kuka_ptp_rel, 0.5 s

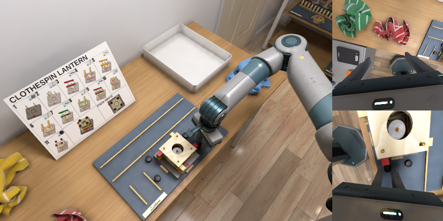R joints 85 68 -101 130 -102 79 14, 442 -344 30, 0 0 -100, 76 -65 0, 25. L joints 111 35 -98 80 -74 97 -135, 677 244 304, 0 0 -100, 0 -100 0, 128. Torso joints 728. Base. Camera 444 99 898, 18 -52 -83, -93 -37 3

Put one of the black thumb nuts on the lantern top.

R: PTP_REL {A1 8.75, A2 0.33, A3 2.76, A4 1.86, A5 9.55, A6 6.14, A7 -14.80}
R: GRIP(0.0)
L: PTP_REL {A1 -0.14, A2 0.12, A3 0.15, A4 0.21, A5 -0.14, A6 -0.01, A7 0.11}
SET_torso({t1 1.2})
